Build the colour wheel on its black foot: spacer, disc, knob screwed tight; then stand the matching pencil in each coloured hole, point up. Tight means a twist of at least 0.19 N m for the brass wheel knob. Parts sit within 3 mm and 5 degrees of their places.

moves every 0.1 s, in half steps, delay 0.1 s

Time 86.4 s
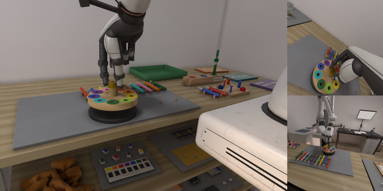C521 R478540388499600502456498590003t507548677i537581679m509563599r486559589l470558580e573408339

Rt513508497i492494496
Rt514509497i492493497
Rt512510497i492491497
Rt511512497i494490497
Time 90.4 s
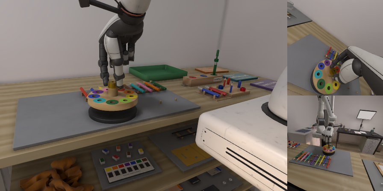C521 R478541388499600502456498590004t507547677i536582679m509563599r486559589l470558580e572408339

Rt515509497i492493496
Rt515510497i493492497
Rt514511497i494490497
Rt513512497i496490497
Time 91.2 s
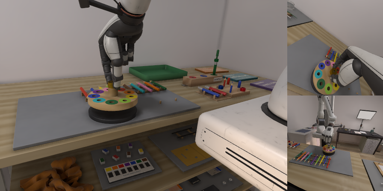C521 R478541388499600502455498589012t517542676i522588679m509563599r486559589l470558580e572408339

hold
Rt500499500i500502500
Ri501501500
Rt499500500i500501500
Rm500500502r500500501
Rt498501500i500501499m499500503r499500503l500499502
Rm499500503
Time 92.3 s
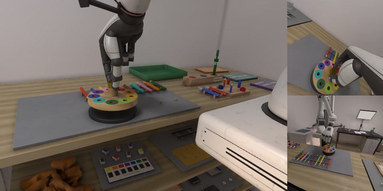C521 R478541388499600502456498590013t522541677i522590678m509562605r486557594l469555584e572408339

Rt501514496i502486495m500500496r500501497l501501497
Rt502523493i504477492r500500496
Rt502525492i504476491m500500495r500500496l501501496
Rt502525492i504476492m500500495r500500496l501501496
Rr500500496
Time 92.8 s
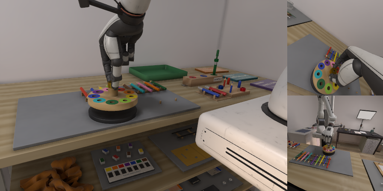C521 R478541388499600502456498590011t522543676i522588677m509562601r486557590l470556581e572408339

Rm500500496r500501496l500501497
Rm500500496r500501496l500501497
R503498501500502500500
R503498501500512500500m500500496r500501496l500501497
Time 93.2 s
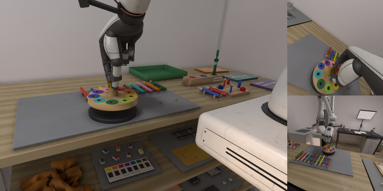C521 R478541388499600502456498590011t522543676i522588678m509562596r486558585l470558576e572408339

R502498499500522500500
R502498499500526500500m500501496r499501497l500501497
R503498501500526500500
R504498500500526500500m500501498r499502499
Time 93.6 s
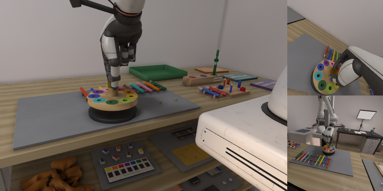C521 R478541388499600502469498595010t520543676i523588678m509563591r486559581l469559573e569408339

R504498500500526500500
R503498501500526500500
R503498501500526500500t508524493r500501499
R504498500498526501500
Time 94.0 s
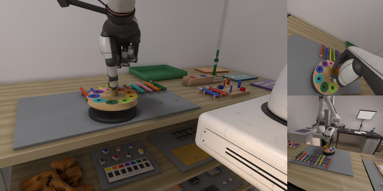C521 R478541388499600503488497599010t516544676i523587678m509564589r485560580l469560572e564409340

R504498498499526503500t511524493
R504500498501526502500
R502498499500528500500t513525493
R502498499500528500500t515524493
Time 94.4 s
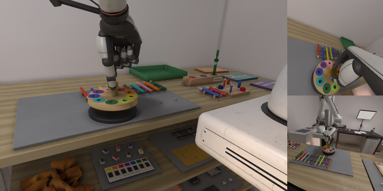C521 R477541388498600503507497600009t514544675i524586677m509564589r486561579l469560572e560411340

R504498498500526500500
R502500499500520500500t517524492
R502500499500514500500
R502498499500510500500t519525492i502479492
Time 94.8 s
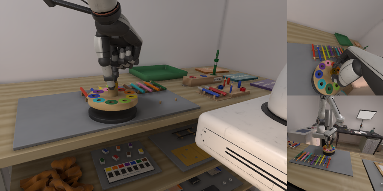C521 R477541388498600503524497597009t513545675i524586677m509564589r486561579l469560572e555412340

R502498499500510500500
R503498501500510500500
R503498501500510500500t520525492
R502498499498512501500
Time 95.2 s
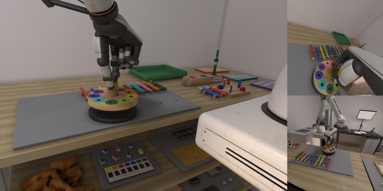C521 R477541388498600504530497595009t514545675i524586677m509564589r486561579l469560572e553413341

R502498499498512501500
R502500499500512500500
R502500499500512500500
R503498501500512500500
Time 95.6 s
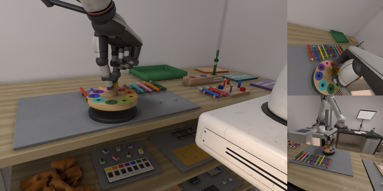C521 R477541388498600504537497593009t515545675i524586677m509564589r486561579l469560572e552413341

R503498501501512502500
R503498501500500500500
hold
hold
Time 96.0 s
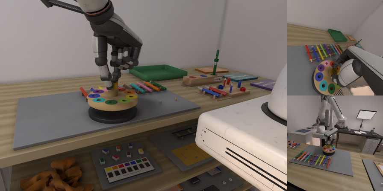C521 R477541388498600504540497592009t515545675i524586677m509564589r486561579l469560572e551414341

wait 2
Rt515522494i501482494
Rt507509498i500493498
Rt500499500i500501500
hold
Rt501499500i500502500
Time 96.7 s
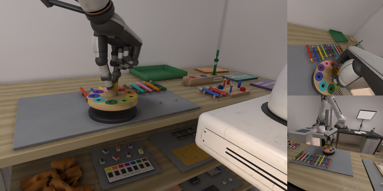C521 R477541388498600504539497592012t514543676i523587678m509564589r486561579l469560572e551414341

Rt501498500i500502500
Rt501497500i500503500
Rt501497500i500503500
Rt502498500m500499504r500499502l500499502
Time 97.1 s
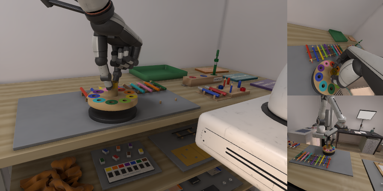C521 R477541388498600504540497592015t515540676i523590678m509564589r486561579l469560572e551414341

Rt504499500i499502500m500498509r501495505l501496504
R502498499t505500501i499502501m500498510r500498508l500498506
R502490499i499502500m500498506r500499506l501499504
R502480499t502500501i499501500m500499505r500500504l501499508
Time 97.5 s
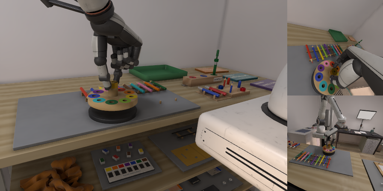C521 R477541388498600504540497592018t519538676i523593678m509562598r486557585l469556576e551414341

R502474499t501500500m499500503r500500503l501499506
R503474501m499500503r500500503l501499505
R503484501t501500500m500501503r500500503
Rr500500503
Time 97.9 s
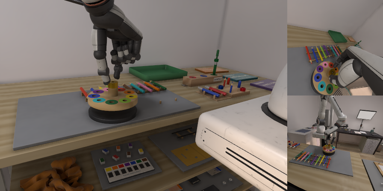C521 R478536388498600504540497592018t521539676i522594678m509560602r486557590l470555584e554413341

R502498499m500501502r500500503
hold
Rt500502500i499499500
R502494504502494504500t500507500i500493500
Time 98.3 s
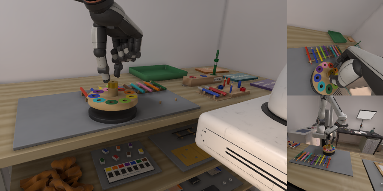C521 R478535388498600504540497592018t521538677i522594678m509561605r486557594l470555585e554413341

R500488509503484507500t500507500i500492500
R497484519507470510500t500506499i500494499m500501499r500500499l500501499
R490484526510458513500t499500500i500499500m500501500r499500500l500501500
R485492531509448516500t500503500i500496500m500500501
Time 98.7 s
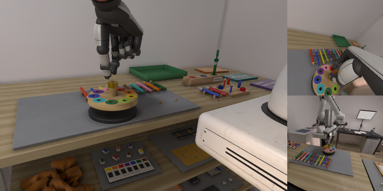C521 R475533392491599507519495598007t521546676i522587678m509562604r486557593l470556584e563410340

R482500534507442516500
R481506537505442515500i500497499
R478510536501444513500t501512497i502489497m500500497r500500497l500500498
R477514536496446511500t500499500i500501500m499500500r501500500l500499500
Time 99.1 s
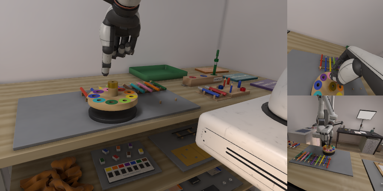C521 R471534399480598504482492598002t522549676i522583677m509562606r485557594l470556585e570408340

R477516538492448508500t501506498i501494498m500500498r500500499l501500499
R477516543492448508500t499495502i499505502m500500501r500500502l501500501
R477516543492448508500t500502500i500499500r500501500
R477516543491446510500t501508498i501493498m500500496r500501496l500500497
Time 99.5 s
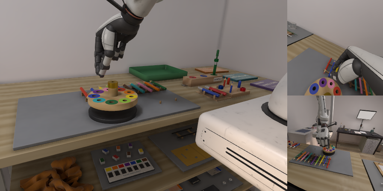C521 R465538406476597489444496583000t522552676i523580677m509562604r486557593l470556584e568409346

R474510544492444512500t500498501i499503501m500500501r500500501l500500501
R471508548495442513500r500499502l500500501
R472516545495440513500i499507502
R473518542494438511500
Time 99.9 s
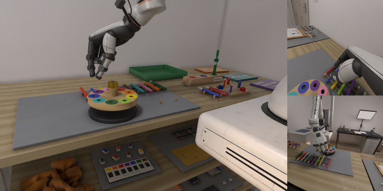C521 R459542415479594474414495552000t522551677i522582678m509562605r486557594l470556584e559415361

R477520538497438508500t500499500
R480520533501440506500
R480520529502440504500
R481520526504442500500
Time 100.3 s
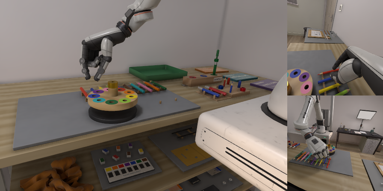C521 R454547422490593465401491506002t522550677i523583678m509562606r486557594l470556584e548428380

R482520523508444499500
R483518521512446497500
R486520517513452494500
R490516513511464495500
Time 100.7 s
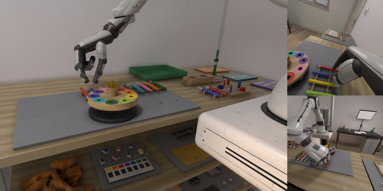C521 R451552427507596472407496464002t522549677i523583678m509562606r486557594l470556584e537444391

R494510507507476497500
R497504503504488498500
hold
hold
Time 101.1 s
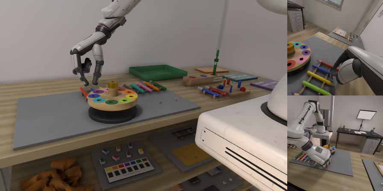C521 R450554429513597478414500449002t522549677i523583678m509562606r486557594l470556584e532453394

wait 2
R504502500
R506506499500502500500
R509514500
R509516500500502500500
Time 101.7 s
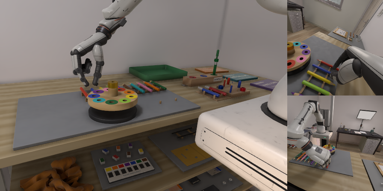C521 R450555429513597477413500450002t522549677i523583678m509562606r486557594l470556584e532453394

R506518499
R504516498
R502514499
R502508499
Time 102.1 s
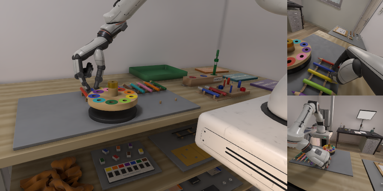C521 R451559429513596477413500451002t522549677i523583678m509562606r486557594l470556584e532455395

hold
hold
hold
hold
Rt500504500i500497500
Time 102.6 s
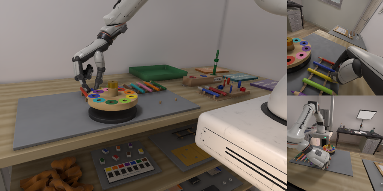C521 R451561429513596477413500451002t522549677i523583678m509562606r486557594l470556584e532455395

Rt500506500i501495500
Rt500506500
Rt500503499i500497499
Rt501508497i501493497m500500497r500501497l500500498
